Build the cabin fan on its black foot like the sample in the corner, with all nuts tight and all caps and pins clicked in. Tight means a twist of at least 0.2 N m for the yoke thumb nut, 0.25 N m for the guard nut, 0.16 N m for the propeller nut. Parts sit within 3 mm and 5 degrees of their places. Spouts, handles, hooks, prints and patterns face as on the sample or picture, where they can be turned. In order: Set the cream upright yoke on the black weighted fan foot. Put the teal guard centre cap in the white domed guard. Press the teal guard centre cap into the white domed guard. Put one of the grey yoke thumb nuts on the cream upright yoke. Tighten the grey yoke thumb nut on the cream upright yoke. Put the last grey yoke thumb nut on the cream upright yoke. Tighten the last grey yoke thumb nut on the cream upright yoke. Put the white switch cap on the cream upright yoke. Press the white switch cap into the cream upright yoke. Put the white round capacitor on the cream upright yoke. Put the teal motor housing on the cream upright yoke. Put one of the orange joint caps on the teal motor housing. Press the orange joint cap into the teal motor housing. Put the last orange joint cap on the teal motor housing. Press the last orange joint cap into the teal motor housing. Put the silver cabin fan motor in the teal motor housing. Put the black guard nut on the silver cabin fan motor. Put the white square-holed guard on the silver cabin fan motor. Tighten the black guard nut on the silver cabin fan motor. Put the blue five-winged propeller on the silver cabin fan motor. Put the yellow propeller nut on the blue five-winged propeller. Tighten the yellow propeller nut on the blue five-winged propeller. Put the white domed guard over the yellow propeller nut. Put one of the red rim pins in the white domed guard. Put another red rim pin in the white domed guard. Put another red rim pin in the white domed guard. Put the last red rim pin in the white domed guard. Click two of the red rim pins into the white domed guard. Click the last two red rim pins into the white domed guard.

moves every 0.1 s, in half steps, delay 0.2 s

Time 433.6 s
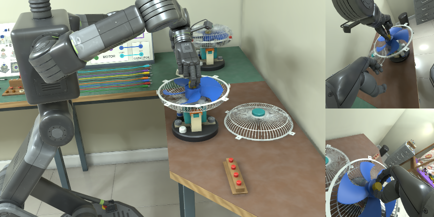C528 R519622527500600500510500401021t515529624i524565626m505565625r490542556l478541551e493550483 L511615585500600500441500580037t515479624i524428625m506427625r490460566l479461560e440595648

R497498496500548500500
R496498498501548498500
R496498498500500500500
Rt506518495m500490496r500501500
hold
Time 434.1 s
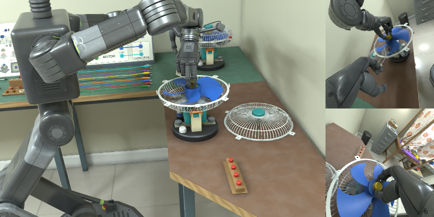C528 R519622527500600500470500405021t511529624i524564625m506566625r490542556l478541551e494553485 L511615585500600500441500580037t515479624i524428625m506427625r490460566l479461560e440595648

hold
R499498497
hold
Rt505526491i498487496m500488495
Rt505528490i498486495m500487495
